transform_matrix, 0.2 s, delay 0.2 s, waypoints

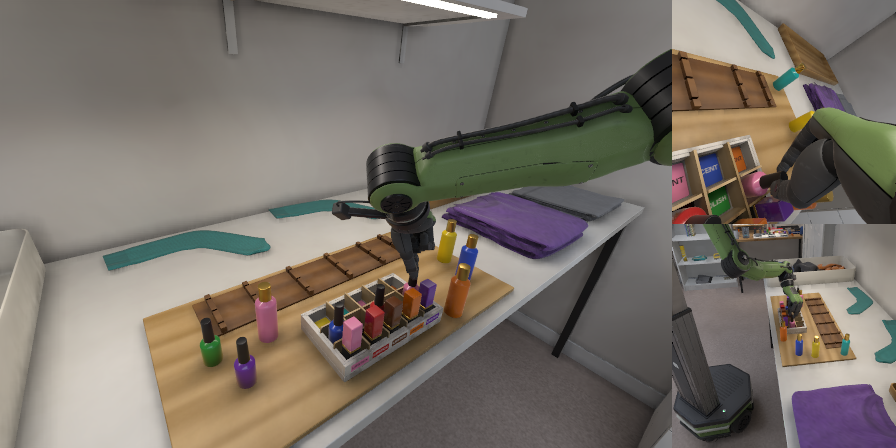R 247 -484 106, -27 6 -96, -23 -97 1, 3, tips 15 33 124, 16 57 126, 7 45 63, -10 43 56. Base. Camera 343 -13 418, 9 -89 -45, -99 -11 3
matrix: 0.934 -0.231 -0.272 0.247 -0.224 -0.973 0.058 -0.484 -0.278 0.007 -0.961 0.106; gripper: 0.003; thumb: 0.015 0.033 0.124; index: 0.016 0.057 0.126; middle: 0.007 0.045 0.063; ring: -0.010 0.043 0.056
base: 0.000 0.000 0.000

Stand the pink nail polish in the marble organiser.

matrix: 0.925 -0.266 -0.271 0.247 -0.257 -0.964 0.068 -0.484 -0.279 0.007 -0.960 0.101; gripper: 0.000; thumb: 0.017 0.047 0.120; index: 0.018 0.044 0.121
base: 0.000 0.000 0.001
